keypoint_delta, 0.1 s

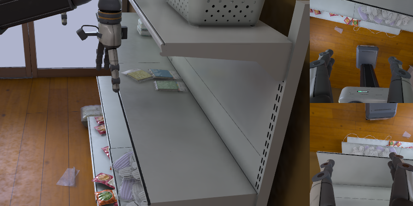R -97 409 956, 0 100 0, -34 0 94, 126, tips 0 -75 146, 12 74 147, -12 74 147. L -318 371 1391, 0 100 0, 34 0 -94, 126, tips 0 75 145, 12 -74 147, -12 -74 147. Camera 618, 3 45 89, 100 -7 0

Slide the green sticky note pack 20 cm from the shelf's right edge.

R500500500 Lt500499500i500501500m500501500
